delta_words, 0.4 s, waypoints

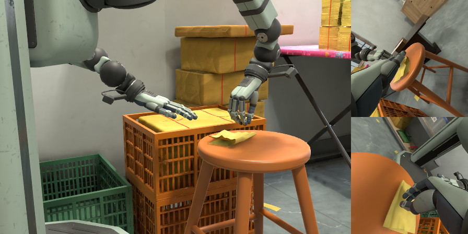R 183 241 1012, 2 100 2, -79 3 -61, 5, tips 12 30 105, 18 48 105, 3 48 105, -11 48 102. L -35 259 995, 25 97 -3, -94 25 22, 25, tips 47 -87 62, 22 -121 81, 4 -129 86, -15 -122 81. Camera 748, 0 22 98, 100 2 0

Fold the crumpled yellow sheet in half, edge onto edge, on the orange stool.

R right 4 down 6 ccw 2 tipright 1 open 1t500500500i500500500m500500501r500501500 L right 70 down 20 tipaway 1t500500500i500500500m500500500r500500500
